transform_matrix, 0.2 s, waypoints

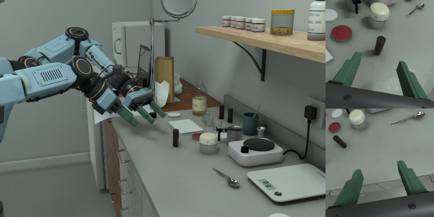R 470 217 173, 48 52 -71, 73 -68 0, 60. L 410 466 97, 81 -6 -58, -8 -100 0, 62. Camera 1072 -651 517, -47 83 -29, 87 49 -2
right matrix: 0.484 0.730 0.482 0.470 0.516 -0.683 0.516 0.217 0.706 -0.001 -0.708 0.173; gripper: 0.060
left matrix: 0.583 -0.075 0.809 0.410 -0.048 -0.997 -0.059 0.466 0.811 -0.004 -0.585 0.097; gripper: 0.062

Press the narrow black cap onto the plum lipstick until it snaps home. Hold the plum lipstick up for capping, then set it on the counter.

done
